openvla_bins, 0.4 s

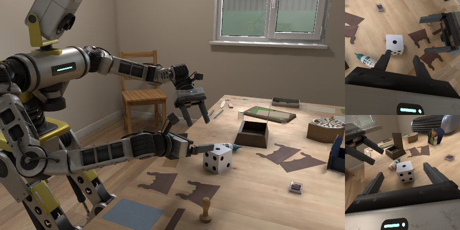R 76 84 957, 75 0 66, 64 24 -73, 107. L 91 21 1068, 31 87 -38, -90 14 -42, 60. Camera 516, 0 -95 -32

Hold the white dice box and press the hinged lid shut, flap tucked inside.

done
